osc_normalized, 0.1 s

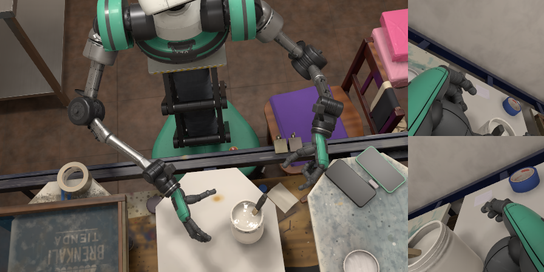R 628 44 128, 18 91 -38, 98 -20 -1, 96, tips 15 -27 115, 21 120 116, 3 120 117, -13 120 113, -28 115 94. L 579 293 269, 40 -83 -38, -90 -43 0, 43, tips 15 -7 124, 15 -87 125, 6 -44 74, -10 -41 66, -22 -40 59. Camera 1086 117 1657, -43 -5 -90, 8 99 -9

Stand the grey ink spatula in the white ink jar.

[-0.003, -0.008, 0.005, 0.000, 0.000, 0.000, -1.00, 0.006, -0.005, -0.009, 0.000, 0.000, 0.000, 0.000, 0.000, 0.000, 0.000, 0.000, 0.000, 0.000, 0.000, 0.000, 0.000, 0.000, 0.000, 0.000, 0.000, 0.000, 0.08, 0.000, 0.000, 0.000, 0.000, 0.000, 0.000, 0.000, 0.000, 0.000, 0.000, 0.000, 0.000, 0.000, 0.000, 0.000]
